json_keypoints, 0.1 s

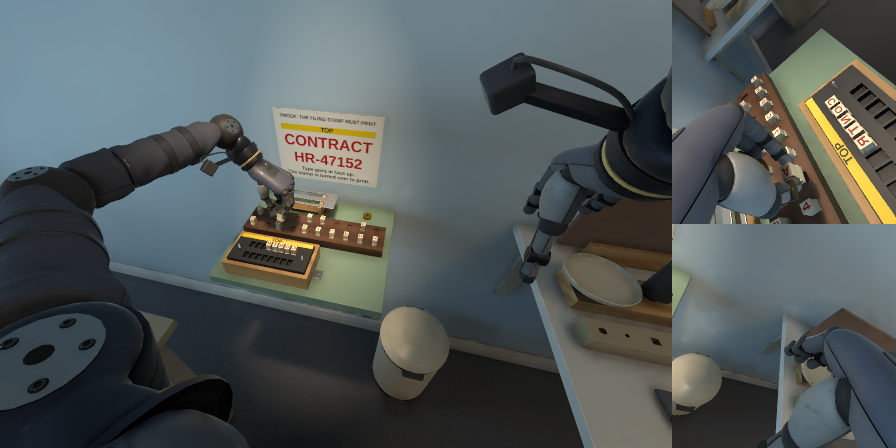R 424 -38 1128, 0 0 -100, 100 0 0, 96, tips 15 -12 123, 21 106 124, 4 106 125, -13 107 122, -28 104 102. L 490 435 899, 1 0 -100, -26 97 -1, 3, tips 15 -34 124, 16 -60 126, 6 -44 68, -10 -41 60, -22 -40 54. Camera 121 43 1351, 62 38 -69, 52 -85 0
{"right": {"points": [423.7, -37.6, 1248.2, 365.7, -37.7, 1128.2, 481.7, -37.7, 1128.2], "thumb": [14.9, -12.0, 123.1], "index": [21.1, 105.6, 124.2], "middle": [3.9, 106.3, 125.3], "ring": [-12.5, 106.7, 121.6], "little": [-28.2, 104.4, 102.2]}, "left": {"points": [489.4, 435.0, 1018.8, 487.4, 445.6, 898.8, 493.2, 423.6, 898.9], "thumb": [15.0, -34.1, 124.1], "index": [15.9, -59.7, 125.7], "middle": [6.4, -44.1, 67.9], "ring": [-10.0, -41.3, 59.6], "little": [-21.6, -40.1, 54.4]}}

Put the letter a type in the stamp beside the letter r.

{"right": {"points": [423.8, -37.8, 1248.2, 365.8, -37.8, 1128.2, 481.8, -37.9, 1128.2]}, "left": {"points": [474.4, 433.1, 1018.6, 474.7, 442.9, 898.6, 472.7, 423.0, 898.6], "thumb": [15.6, -39.9, 122.4], "index": [16.4, -53.4, 123.4], "middle": [6.3, -44.1, 67.7], "ring": [-10.1, -41.5, 59.3], "little": [-21.2, -40.2, 54.5]}}
